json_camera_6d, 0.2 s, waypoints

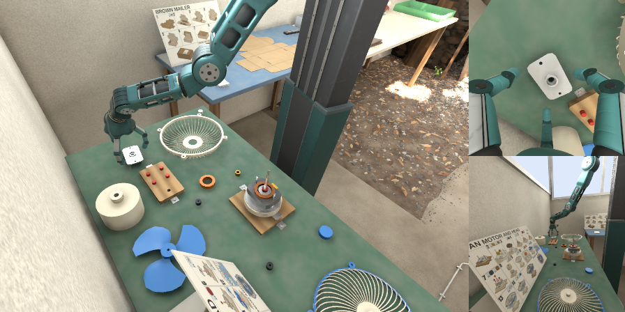R -385 -22 936, -4 72 70, 86 39 -35, 99, tips 0 -58 153, 50 29 153, -50 29 152. Base. Camera 1479, 5 -72 -69
{"arm": {"position": [-0.385, -0.022, 0.936], "rotation": [0.516, -0.580, 0.630, 0.855, 0.386, -0.346], "gripper": 0.099, "thumb": [0.000, -0.058, 0.153], "index": [0.050, 0.029, 0.153], "middle": [-0.050, 0.029, 0.152]}, "base": [0.000, 0.000, 0.000]}

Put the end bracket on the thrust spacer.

{"arm": {"position": [-0.385, -0.015, 0.942], "rotation": [0.516, -0.580, 0.630, 0.856, 0.385, -0.345], "gripper": 0.096, "thumb": [0.000, -0.055, 0.153], "index": [0.048, 0.028, 0.153], "middle": [-0.047, 0.027, 0.152]}, "base": [0.000, 0.000, 0.000]}
